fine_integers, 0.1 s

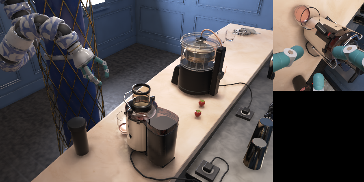R 617 255 293, 20 53 -82, 50 67 55, 49, tips 0 -33 147, 28 16 147, -28 16 147. Camera 1512 320 802, -84 8 -54, 11 99 -2
61748,25453,29328,8723,28393,9205,4863,0,-3323,14679,2762,1587,14656,-2764,1586,14655

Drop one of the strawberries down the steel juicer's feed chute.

59640,31709,31103,10127,28213,9909,5223,0,-3432,14719,2960,1715,14694,-2962,1714,14693
